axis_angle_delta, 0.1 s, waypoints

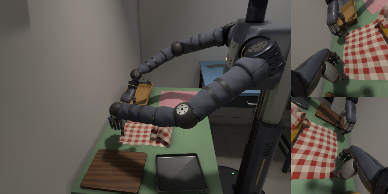R 640 -68 62, -1 0 -100, 40 92 0, 40, tips 15 19 125, 21 74 125, 4 75 125, -12 75 122, -28 77 109. L 647 136 63, -1 -1 -100, -44 90 -1, 40, tips 15 -20 124, 21 -74 125, 4 -74 126, -13 -75 122, -28 -77 110. Camera 366 936 711, 15 -87 -48, -99 -15 -5

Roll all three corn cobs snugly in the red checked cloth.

right position: 0.1 -0.1 -0.3; rotation: -0.16 -0.97 -0.17 0.4; gripper: 4.0; thumb: 0.0 0.0 0.0; index: 0.0 -0.1 0.0; ring: 0.0 0.0 0.0; little: 0.0 -0.1 0.0
left position: 0.0 -0.1 -0.2; rotation: 0.12 -0.99 -0.07 0.4; gripper: 4.0; thumb: 0.0 0.0 0.0; index: 0.0 0.0 0.0; middle: 0.0 0.0 0.0; little: 0.0 0.0 0.0
